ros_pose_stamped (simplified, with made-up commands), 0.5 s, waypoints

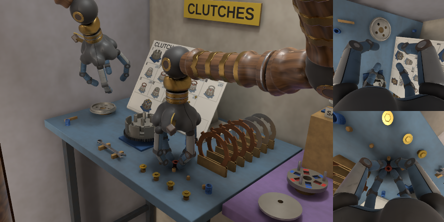R 568 42 837, 0 -1 -100, 38 93 -1, 22, tips 0 -21 178, 21 0 178, 0 21 178, -21 0 178. L 723 411 980, 46 11 -88, 69 58 43, 77, tips 0 48 179, 48 0 179, 0 -49 179, -49 0 179. Base. Camera -146 -354 1307, 80 48 -36, 52 -86 1
right_pose: {position: {x: 0.5682, y: 0.0416, z: 0.8374}, orientation: {x: 0.193, y: 0.981, z: -0.003, w: 0.001}}
right_gripper: {position: 0.0224}
right_thumb: {thumb_x: 0.0000, thumb_y: -0.0208, thumb_z: 0.1782}
right_index: {index_x: 0.0212, index_y: 0.0000, index_z: 0.1780}
right_middle: {middle_x: -0.0001, middle_y: 0.0212, middle_z: 0.1780}
right_ring: {ring_x: -0.0211, ring_y: 0.0001, ring_z: 0.1781}
left_pose: {position: {x: 0.7227, y: 0.4110, z: 0.9796}, orientation: {x: 0.432, y: 0.869, z: 0.158, w: 0.185}}
left_gripper: {position: 0.0772}
left_thumb: {thumb_x: 0.0000, thumb_y: 0.0481, thumb_z: 0.1788}
left_index: {index_x: 0.0482, index_y: 0.0002, index_z: 0.1790}
left_middle: {middle_x: 0.0001, middle_y: -0.0487, middle_z: 0.1793}
left_ring: {ring_x: -0.0486, ring_y: 0.0004, ring_z: 0.1791}
base: {forward: 0.0000, left: 0.0000, turn_left: 0.000}

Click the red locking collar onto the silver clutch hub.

right_pose: {position: {x: 0.5678, y: 0.0427, z: 0.8495}, orientation: {x: 0.193, y: 0.981, z: -0.004, w: 0.000}}
right_gripper: {position: 0.0020}
right_thumb: {thumb_x: 0.0000, thumb_y: -0.0088, thumb_z: 0.1722}
right_index: {index_x: 0.0041, index_y: 0.0000, index_z: 0.1690}
right_middle: {middle_x: -0.0001, middle_y: 0.0042, middle_z: 0.1690}
right_ring: {ring_x: -0.0030, ring_y: 0.0001, ring_z: 0.1691}
left_pose: {position: {x: 0.7228, y: 0.4111, z: 0.9797}, orientation: {x: 0.432, y: 0.869, z: 0.158, w: 0.185}}
left_gripper: {position: 0.0767}
left_thumb: {thumb_x: 0.0000, thumb_y: 0.0476, thumb_z: 0.1789}
left_index: {index_x: 0.0481, index_y: 0.0002, index_z: 0.1789}
left_middle: {middle_x: 0.0001, middle_y: -0.0486, middle_z: 0.1793}
left_ring: {ring_x: -0.0485, ring_y: 0.0004, ring_z: 0.1792}
